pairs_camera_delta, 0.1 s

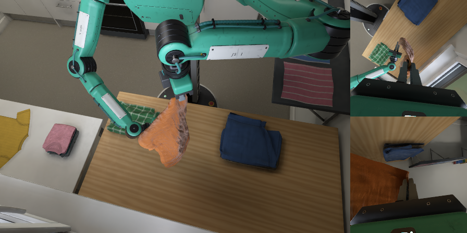R 9 62 1073, 96 0 29, -14 -88 45, 3. L 17 -64 655, 10 44 89, 28 85 -45, 8. Base. Camera 1984, -9 -43 -90

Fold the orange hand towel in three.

R: position x=+0 y=+1 z=+0 rotation rx=+0.0 ry=+0.0 rz=+0.0 grip=-3 | L: position x=+1 y=+2 z=+0 rotation rx=+0.1 ry=+0.0 rz=+0.1 grip=+1 | base forward=-1 left=+2 turn_left=+0.1
